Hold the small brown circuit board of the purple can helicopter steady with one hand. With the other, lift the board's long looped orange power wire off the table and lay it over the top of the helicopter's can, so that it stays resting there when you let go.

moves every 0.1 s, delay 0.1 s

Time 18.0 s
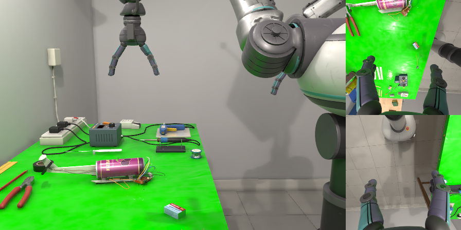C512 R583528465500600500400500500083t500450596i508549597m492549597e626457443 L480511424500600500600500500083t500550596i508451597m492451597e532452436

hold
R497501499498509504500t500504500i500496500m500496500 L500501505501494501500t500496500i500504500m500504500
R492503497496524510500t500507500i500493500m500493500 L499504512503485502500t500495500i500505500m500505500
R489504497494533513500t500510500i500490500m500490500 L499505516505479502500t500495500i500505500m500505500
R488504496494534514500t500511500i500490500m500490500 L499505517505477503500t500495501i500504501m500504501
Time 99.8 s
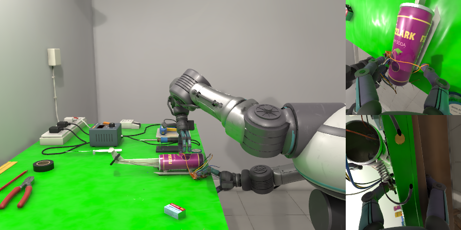C512 R521594465406517530514598490035t500478596i508523597m492525596e615572447 L509577482505587451479549585058t500535596i508466597m492466597e513526450

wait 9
Lt500500501
hold
hold
hold
Lt500500499
hold
hold
hold
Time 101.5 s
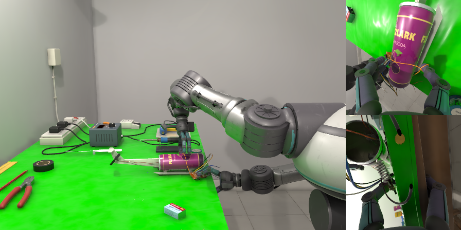C512 R521594465406517530514598490035t500478596i508523597m492525596e615572447 L509578482504587450480549585057t500534596i508466597m492466597e513526450

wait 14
L500496501503500500500
L500491502506500501500
L499489501509499502500
L499490500512500502500e485487482
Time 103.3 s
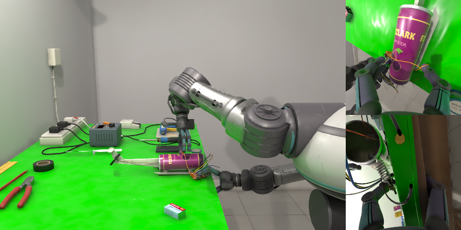C512 R521594465406517530514598490035t500478596i508523597m492525596e615572447 L509575483503591458478542588057t500534596i508466597m492466597e511522447

L500489498515501501500
L500488496517502500500
Rm500493500 L500489495517503501500
L499489494516504501500
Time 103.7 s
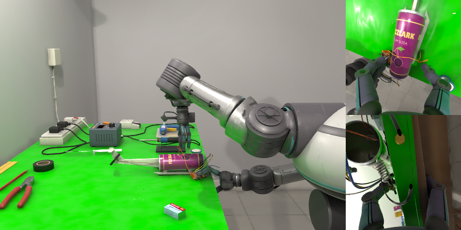C512 R521594465406517530514598490035t500478596i508523597m492525596e615572447 L509570482501598481481519596057t500535596i508466597m492466597e502516436

L499488493515504500500
Rt500515495 L500489492513504500500
L500493495508503501500
hold
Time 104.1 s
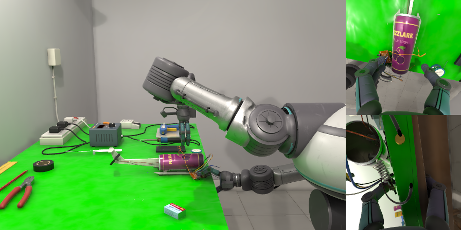C512 R521594465406517530514598490035t500478596i508523597m492525597e615572447 L509566480500600500486500599057t500535596i508466597m492466597e496516426

hold
Rt500515496
hold
Rm500493499
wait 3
